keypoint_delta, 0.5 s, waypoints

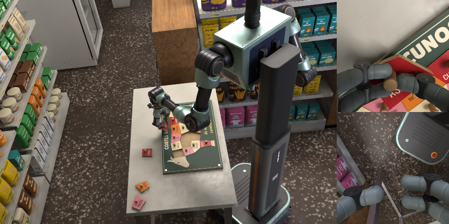R 332 1476 1607, -1 100 -6, -34 -6 -94, 18, tips 0 -18 129, 12 17 131, -12 17 130. L -217 1487 1397, 0 100 -2, 64 2 77, 3, tips 0 11 129, 12 -9 131, -12 -8 130. Base. Camera 2375, -9 70 71, 99 12 0

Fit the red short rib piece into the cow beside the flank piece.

R501500500500501504498500496t500500500i500500499m500501500 L603501449498499493503499501t500499500i500501499m500500500 B500500500
